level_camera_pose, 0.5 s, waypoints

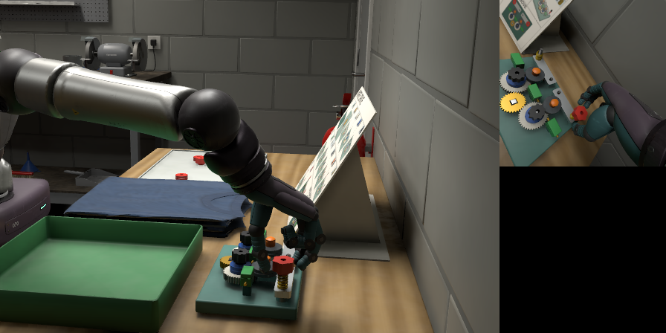R 52 328 794, 0 100 0, 93 0 37, 38, tips 15 20 124, 24 73 125, 6 74 125, -10 40 66, -21 39 60. Base. Camera 412, 0 24 97, 100 -2 0
R513582448500600500593500537038t500500500i500500500m500500500r500500500l500500500 B500500500

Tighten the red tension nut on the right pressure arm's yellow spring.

R513582449500600500595500532010t500509500i500490500m500492500
